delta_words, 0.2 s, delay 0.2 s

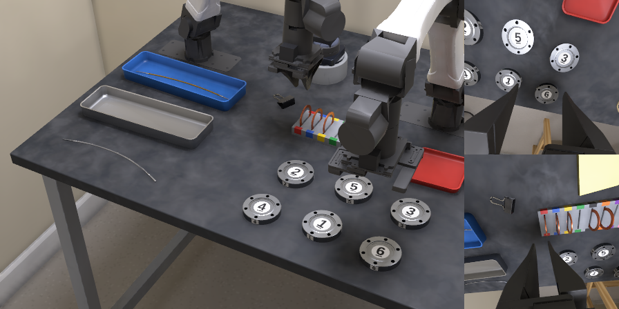R 95 852 1277, -8 99 -11, 88 2 -47, 22. L 206 845 976, -1 100 -1, 89 1 -45, 75. Camera 957, -3 63 78, 100 5 0

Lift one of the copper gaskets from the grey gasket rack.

R right 3 down 30 near 1 cw 3
